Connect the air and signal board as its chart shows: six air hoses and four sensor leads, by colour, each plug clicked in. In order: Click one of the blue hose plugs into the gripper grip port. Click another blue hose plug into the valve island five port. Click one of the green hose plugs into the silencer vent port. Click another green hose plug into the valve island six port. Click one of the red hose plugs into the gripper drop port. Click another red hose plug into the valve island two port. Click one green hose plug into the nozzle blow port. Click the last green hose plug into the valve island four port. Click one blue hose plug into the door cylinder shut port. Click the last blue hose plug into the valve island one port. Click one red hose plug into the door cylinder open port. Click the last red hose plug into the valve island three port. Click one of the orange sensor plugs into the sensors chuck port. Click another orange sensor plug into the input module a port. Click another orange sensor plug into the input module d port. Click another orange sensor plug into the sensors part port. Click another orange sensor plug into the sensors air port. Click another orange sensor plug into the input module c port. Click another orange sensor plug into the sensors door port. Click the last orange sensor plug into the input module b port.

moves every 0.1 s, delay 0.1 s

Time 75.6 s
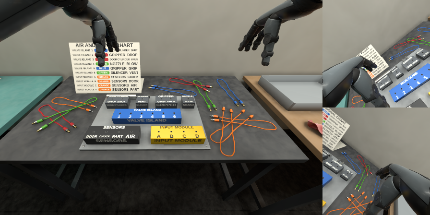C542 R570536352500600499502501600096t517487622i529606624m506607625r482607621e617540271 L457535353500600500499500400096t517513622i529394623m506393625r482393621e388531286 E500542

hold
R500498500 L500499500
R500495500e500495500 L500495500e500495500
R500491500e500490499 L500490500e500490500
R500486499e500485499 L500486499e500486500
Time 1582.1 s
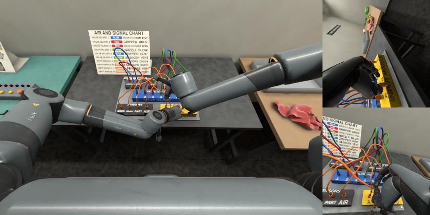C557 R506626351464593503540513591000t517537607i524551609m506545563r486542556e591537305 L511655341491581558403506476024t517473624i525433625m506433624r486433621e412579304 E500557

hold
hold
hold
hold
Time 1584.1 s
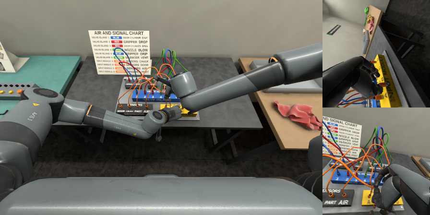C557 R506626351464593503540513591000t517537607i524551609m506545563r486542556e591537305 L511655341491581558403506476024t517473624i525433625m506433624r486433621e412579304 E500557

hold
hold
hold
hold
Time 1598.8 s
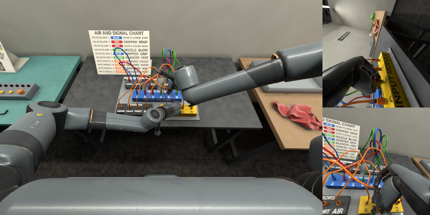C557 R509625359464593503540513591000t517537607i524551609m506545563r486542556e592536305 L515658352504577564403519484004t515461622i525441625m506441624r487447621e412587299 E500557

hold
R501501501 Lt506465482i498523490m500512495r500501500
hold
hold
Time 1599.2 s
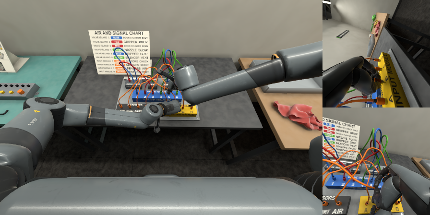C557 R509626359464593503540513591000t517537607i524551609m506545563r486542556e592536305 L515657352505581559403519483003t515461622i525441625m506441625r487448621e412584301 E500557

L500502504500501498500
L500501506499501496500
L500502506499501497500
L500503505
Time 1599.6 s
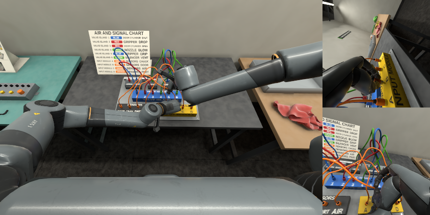C557 R509626359464593503540513591000t517537607i524551609m506545563r486542556e592536305 L515657354509581558404522484003t513460622i525440625m506440626r487448621e411586300 E500557

L501503504
L501503504
R500501501 L501503504
L501503505i498525489m500515493r500501500
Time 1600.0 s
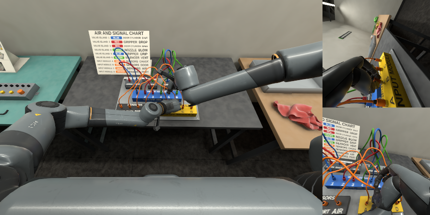C557 R509625359464593503540513591000t517537607i524551609m506545563r486542556e592536305 L515658355510581558404523484002t512459622i525440625m506439626r487448621e412587299 E500557

hold
L500503504
hold
L499504501
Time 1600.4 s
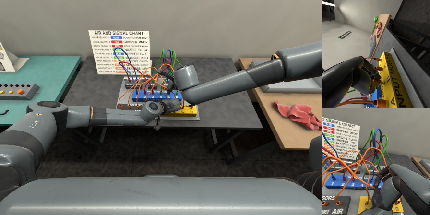C557 R509626359464593503540513591000t517537607i524551609m506545563r486542556e592536305 L516658356510581558404523484002t511459621i525441625m506439626r487449621e412587300 E500557

L498505499
L497506499
hold
L498506502
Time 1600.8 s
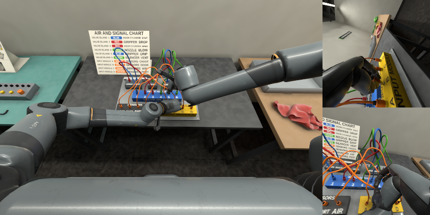C557 R509626359464593503540513591000t517537607i524551609m506545563r486542556e592536306 L516658355510580559404523485001t510458621i525441625m506439626r487449621e412588299 E500557

hold
hold
hold
L497502501497502493500
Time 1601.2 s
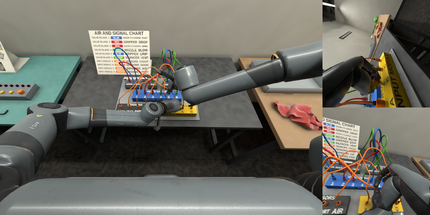C557 R509626359464593503540513591000t517537607i524551609m506545563r486542556e592536306 L516658355510580559404523485001t510458621i525441625m506439626r487449621e412588299 E500557

L497498500495505485500
L495499497495506482500
L492501496496505484500
L492502497498502490500
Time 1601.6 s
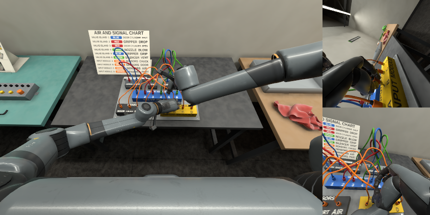C557 R509626358464593503540513591000t517537607i524551609m506545563r486542556e592536305 L516658353531580552410541489001t510458621i525441625m506439626r487449621e410602283 E500557

L497502499
L501503502
L503503504t510473488i498520492m500514494
L502503503t510474489
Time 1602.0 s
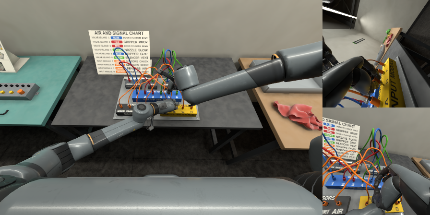C557 R509626359464593503540513591000t517537607i524551609m506545563r486542556e592536305 L515658354536578551412547490001t510458621i525441625m506439626r487449621e412610274 E500557

L502504503t511471486i498522490m500515493
L503504503t512467483i498525489m500516492r500501500
L503504504
L503504505m500517492
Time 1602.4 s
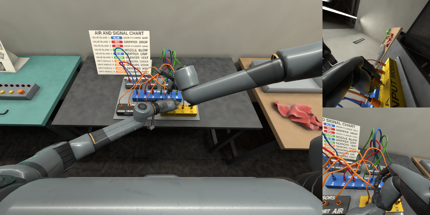C557 R509625359464593503540513591000t517537607i524551609m506545563r486542556e592536306 L516658355536578551412547490001t509458621i525441625m506439627r487449621e414610275 E500557

L502504504
L500503503
L498503501
L497504500
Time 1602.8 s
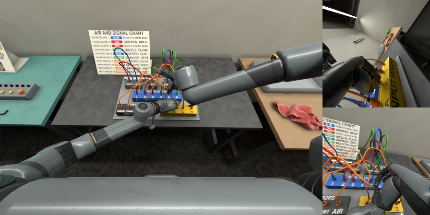C557 R509626359464593503540513591000t517537607i524551609m506545563r486542556e592536305 L516659355536578550412547490001t509458621i524442625m506439627r487450621e415610275 E500557

L498504500
L499505501
hold
hold
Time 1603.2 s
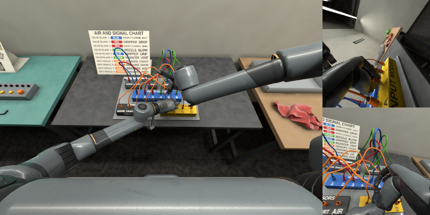C557 R509626359464593503540513591000t517537607i524551609m506545563r486542556e592536305 L516659355536578551412547490001t509457621i524442626m506439627r487450621e415611274 E500557

L499504502t508489496i499508497m500505498r499493500
Lt510482492i500500499m500514493
Lr499493500
Lm500514493r499492500
Lt506485494i499509498m500509496r499492500
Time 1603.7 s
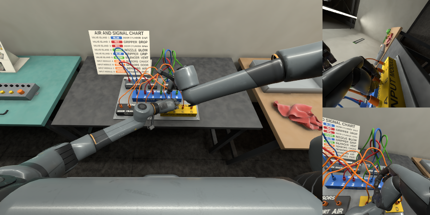C557 R509626359464593503540513591000t517537607i524551609m506545563r486542556e592536305 L515660355536578551412547490000t511455620i525436626m506441625r487443621e415611274 E500557

Lt505486493i499510497r499491500
Li499509497m500509496r499490500
Lt505486493m500507496r499489500
hold
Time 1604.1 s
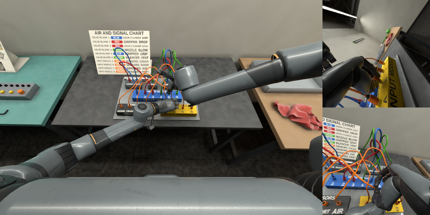C557 R509626359464593503540513591000t517537607i524551609m506545563r486542556e592536305 L515660355536578551412547490000t512455620i525435626m506441625r486433621e415611274 E500557

Li499508497r499490500
Lt505486493i499506498m500509496
Lt505485493i500505499m500510495
Lt505485492i500504499m500511494
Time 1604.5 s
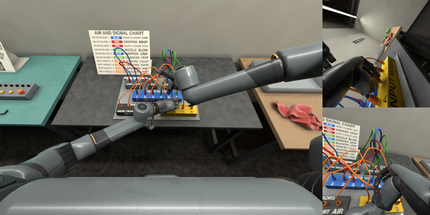C557 R509626359464593503540513591000t517537607i524551609m506545563r486542556e592536305 L515660355536579551412547490000t512454619i525434625m506441625r485421621e415611274 E500557

L502501500498501500500i500504499
L503501500496501500500t506485492i500503499m500511494
L504502501494501502500
L504503501494500505500
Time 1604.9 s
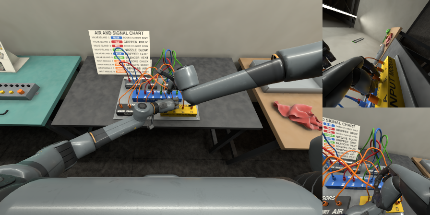C557 R509626359464593503540513591000t517537607i524551609m506545563r486542556e592536305 L515660355536580548412546489000t513453618i525432626m506442624r484419621e414609276 E500557

L504504499500499505500
L504505496506499503500
L503506495508500498500i500504499
L501507495507501494500t505486492i500503499m500511494e523535454
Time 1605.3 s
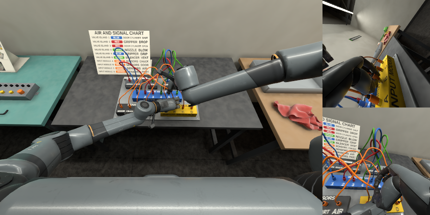C557 R509626359464593503540513591000t517537607i524551609m506545563r486542556e592536305 L515660355531582549410541488000t514452618i525431626m506443623r484419621e413605281 E500557

L498507498501502492500t506485492i500502499
L498506501496503491500t506486492
L500506503492503495500t505486492i500503499m500511494
L503505503489503502500
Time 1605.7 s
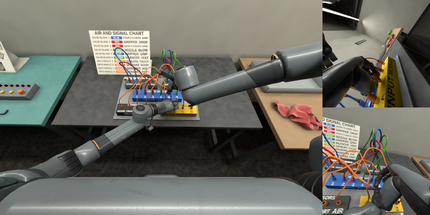C557 R509626359464593503540513591000t517537608i524551609m506545563r486542556e592537306 L514661355541576550415552491000t514451617i526429625m506443623r484419621e419615268 E500557

L505505501492501507500
L506505499497498510500
L506506497503497510500
L505508495507498506500
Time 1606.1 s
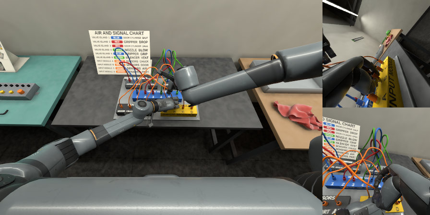C557 R509626359464593503540513591000t517537608i524551609m506545563r486542556e592537305 L515661356536583543412545487000t515450616i526429625m506443622r484419621e415608279 E500557

L503509496504500500500
L500510498500502495500
L500509499499502495500
L502507499
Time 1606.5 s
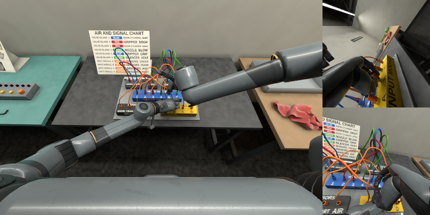C557 R509626359464593503540513591000t517537608i524551609m506545563r486542556e592537306 L515661356535580549412545488000t515449616i526428625m506443622r484419621e416611275 E500557

L503503499
L504500499
hold
L504500499
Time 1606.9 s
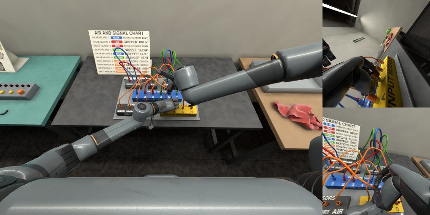C557 R509626359464593503540513591000t517537608i524551609m506545563r486542556e592536305 L515661355536580548412547488000t515450616i526428625m506443622r484419621e416611273 E500557

hold
hold
L503500499t502514506i499506500m500491503r501513500
L503500500t501532508i500505499m500486503r501515500
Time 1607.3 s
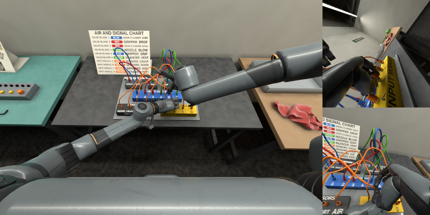C557 R509626359464593503540513591000t517537608i524551609m506545563r486542556e592536305 L515661355536580548412546488000t515450616i526428625m506443622r484419621e416611274 E500557

Lt502536508i499506499m500484503r502517499
Lt502525504m500490501r501511499
Lt502516502i500500499m500499500r500502500
L497505500t502514502i500498500m500503499r500496501
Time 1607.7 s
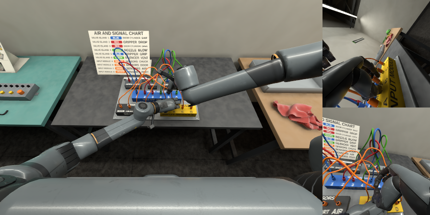C557 R509626359464593503540513591000t517537607i524551609m506545563r486542556e591536305 L516660356537580548412547489024t516472623i525434624m506428625r486438620e416611274 E500557

R498501501 L496505500m500504499
L497505500499500501500t503515502r500496500
L500504500499499505500r500498500
L503503499499498508500t503516502
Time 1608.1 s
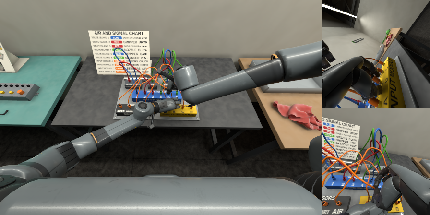C557 R509626359464593503540513591000t517537608i524551609m506545563r486542556e591536306 L516660356536580548412546489023t516472623i525432624m506431624r486432621e416611275 E500557

L505502498499498509500t503515502
R501501501 L506501497500498509500
R501500500 L505500496501498508500
L502499496503498508500t504508501e506452541
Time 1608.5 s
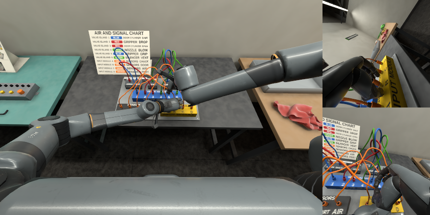C557 R509626359464593503540513591000t517537608i524551609m506545563r486542556e592536305 L518659355523584550407534486032t516480624i525432624m506432624r486432621e412596292 E500557

L500497496504498507500t503504501e509459532
R500500500 L499496497505498506500t502500500e510469523
L501495496506498505500t499492499e511477517
L502494496506498505500t498490498e511481513
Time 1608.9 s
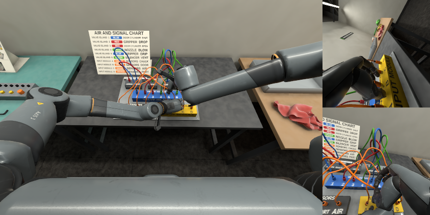C557 R509626359464593503540513591000t517537607i524551609m506545563r486542556e592536305 L518658354514582556405526485036t519485625i525432624m506432624r486432621e415579305 E500557

L503494497506498506500t498491499e512485511
L503495497506498506500
L502496497505499505500
L501497498503499503500
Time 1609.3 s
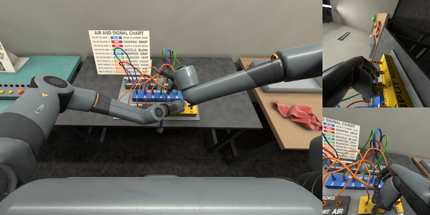C557 R509626359464593503540513591000t517537607i524551609m506545563r486542556e592536305 L519655353505577563403520484027t517475624i525432624m506432624r486432621e420573310 E500557

L501499498502499502500
L501499499
L500499500500500500500
L500500500
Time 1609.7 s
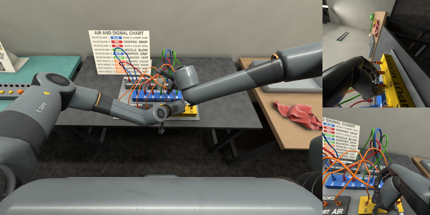C557 R509626359464593503540513591000t517537607i524551609m506545563r486542556e592536305 L519655352503576565403517484026t517475624i525432624m506432624r486432621e422571311 E500557

hold
hold
hold
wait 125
L499502502498500502500
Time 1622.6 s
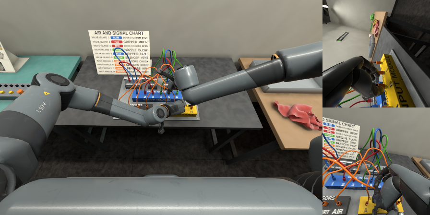C557 R509626359464593503540513591000t517537607i524551609m506545563r486542556e592536305 L519655352503576565403518484026t517475624i525432624m506432624r486432621e422571311 E500557

L497504505497500505500
L497504506497500506500
L497504506497499505500
L498504504497499504500
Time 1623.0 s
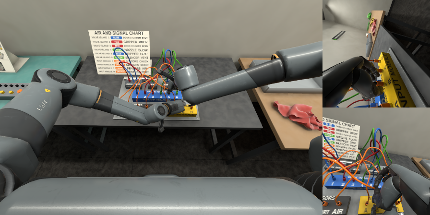C557 R509626359464593503540513591000t517537607i524551609m506545563r486542556e592536305 L518656354499578563402512484026t517475624i525432624m506432624r486432621e424569313 E500557

L498503503498500504500
hold
hold
hold
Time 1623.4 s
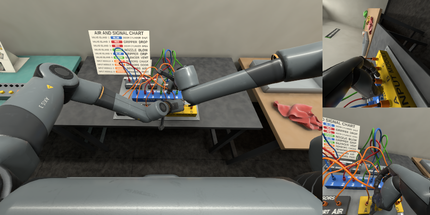C557 R509626359464593503540513591000t517537607i524551609m506545563r486542556e592536305 L517657355494580560402506483026t517475624i525432624m506432624r486432621e426566314 E500557

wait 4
Lt499495500i500504500m500504500r500505500
hold
Li500504500m500504500r500505500
Lt500495500i500504500m500504500r500505500
Lt500495500i500504500m500504500r500505500
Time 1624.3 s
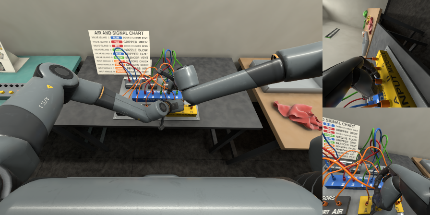C557 R509626359464593503540513591000t517537607i524551609m506545563r486542556e592536305 L517657355494580560402506483018t516470624i525436624m506435624r486436621e426566314 E500557

Lt500495500i500504500m500504500r500505500
Lt500495500m500504500r500505500
Lt500495500i500499500m500504500r500505500
Lt501500500m500504500r500505500
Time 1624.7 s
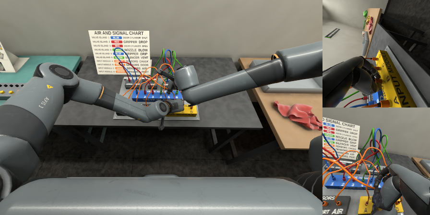C557 R509626359464593503540513591000t517537607i524551609m506545563r486542556e592536305 L517657355494580560402506483009t517465624i525439625m506440624r486442621e426566314 E500557

Lt501493498i500505499m500501500r500502500
Lt503480492i499513496m500505497
Lt503472488i499517494m500507496
hold
